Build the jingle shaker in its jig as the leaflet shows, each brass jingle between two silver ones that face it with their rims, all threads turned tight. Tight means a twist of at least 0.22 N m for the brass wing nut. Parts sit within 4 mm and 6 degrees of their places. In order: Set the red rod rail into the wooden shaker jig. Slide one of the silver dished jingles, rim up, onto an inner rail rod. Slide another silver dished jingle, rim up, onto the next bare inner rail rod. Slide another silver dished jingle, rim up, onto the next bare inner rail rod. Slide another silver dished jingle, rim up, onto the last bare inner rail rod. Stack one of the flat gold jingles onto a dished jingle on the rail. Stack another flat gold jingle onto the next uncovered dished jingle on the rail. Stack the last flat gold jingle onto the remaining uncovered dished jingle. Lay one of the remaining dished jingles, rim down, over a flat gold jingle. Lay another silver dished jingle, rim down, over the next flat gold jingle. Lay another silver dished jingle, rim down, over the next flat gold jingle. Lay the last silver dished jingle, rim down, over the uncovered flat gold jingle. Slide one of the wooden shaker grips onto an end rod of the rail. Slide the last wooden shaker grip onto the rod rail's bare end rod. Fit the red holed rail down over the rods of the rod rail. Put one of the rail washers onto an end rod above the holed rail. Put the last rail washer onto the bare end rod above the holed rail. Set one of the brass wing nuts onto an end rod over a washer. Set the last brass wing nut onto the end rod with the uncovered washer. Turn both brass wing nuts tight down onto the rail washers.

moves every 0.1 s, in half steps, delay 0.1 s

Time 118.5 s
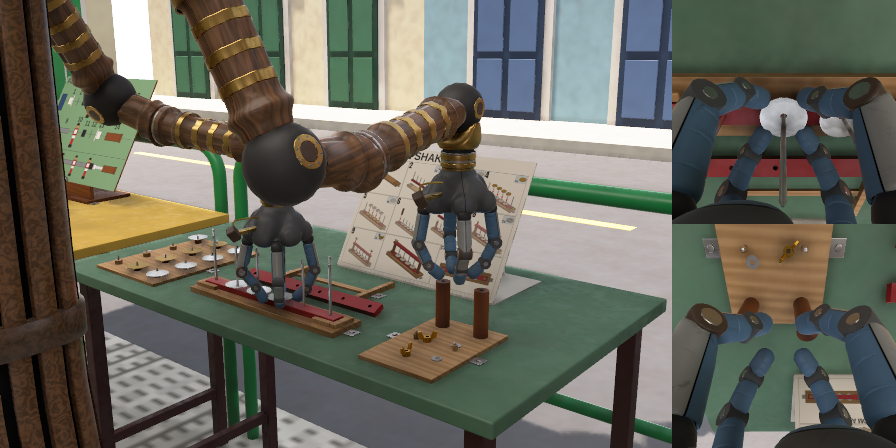C514 R553602573500600500494500600039t500470679i529500679m500529679r471500679e485540494 L472623605500600500400500494044t500532678i532500678m500468678r468500678e382531653

Lt500498499i497500499m500503499r502500499
Lt500499500i501500500m499500500r500500499
L497500501t500501500m500499500r499500500
Lt500502500i502500500m500498500r499500500
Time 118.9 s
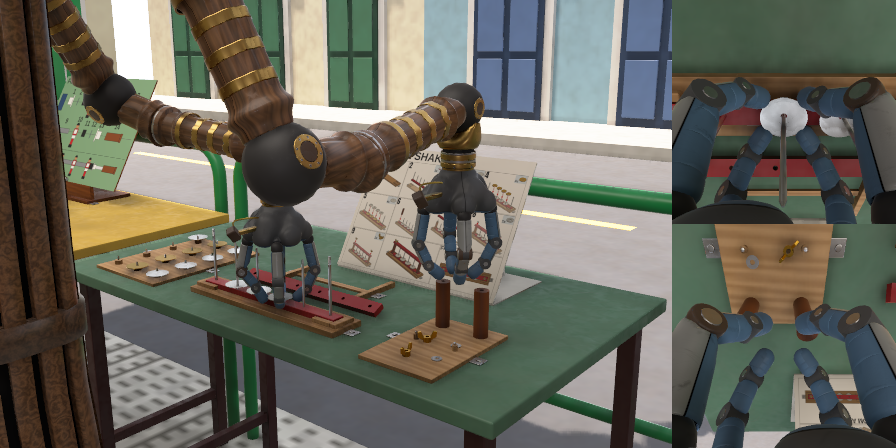C514 R553602573500600500494500600039t500470679i529500679m500529679r471500679e485540494 L472623605500600500400500494046t500532679i533500678m500467679r467500678e382531653

Lt500503500i502500500m500498500r498500500
L498498499t500503500i503500500m500497500r497500500
Lt500505500i505500500m500495500r495500500
hold
Lt500503500r497500500
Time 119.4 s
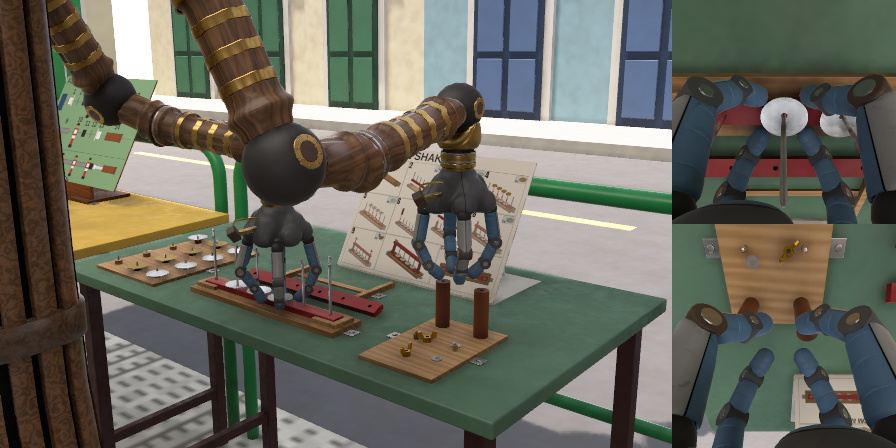C514 R553602573500600500494500600039t500470679i529500679m500529679r471500679e485540494 L472623605500600500400500494054t500537679i536500678m500463679r464500678e382531653

hold
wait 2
L497486501r499500500
L497460501
L497432501
